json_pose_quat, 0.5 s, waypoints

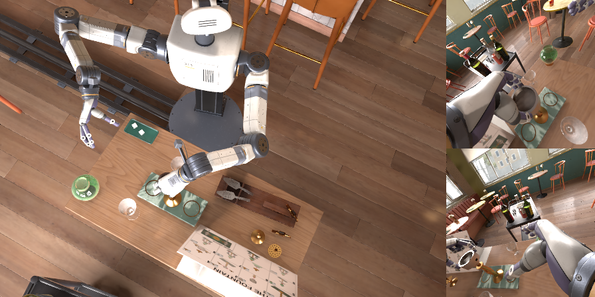R 516 -268 1081, 43 73 -53, 87 -50 0, 96, tips 15 -12 123, 21 106 124, 4 106 125, -13 107 122, -28 104 102. L 625 -4 1015, -17 -17 -97, -72 69 1, 62, tips 15 -8 125, 24 -85 125, 6 -84 125, -10 -43 56, -22 -42 51. Base. Camera 987 220 2407, -36 -4 -93, -21 98 5
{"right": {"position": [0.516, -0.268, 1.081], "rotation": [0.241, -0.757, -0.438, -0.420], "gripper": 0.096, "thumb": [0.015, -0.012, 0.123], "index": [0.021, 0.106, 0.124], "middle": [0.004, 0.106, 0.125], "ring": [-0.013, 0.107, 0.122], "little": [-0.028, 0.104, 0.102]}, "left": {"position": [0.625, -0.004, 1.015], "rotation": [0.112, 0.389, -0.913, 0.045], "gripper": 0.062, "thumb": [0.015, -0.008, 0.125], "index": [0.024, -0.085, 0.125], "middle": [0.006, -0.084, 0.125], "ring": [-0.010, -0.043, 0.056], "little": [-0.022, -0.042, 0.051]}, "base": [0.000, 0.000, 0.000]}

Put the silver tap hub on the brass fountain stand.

{"left": {"position": [0.625, -0.004, 1.006], "rotation": [0.111, 0.387, -0.914, 0.042], "gripper": 0.047, "thumb": [0.019, -0.045, 0.118], "index": [0.022, -0.063, 0.122], "middle": [0.006, -0.069, 0.122]}}
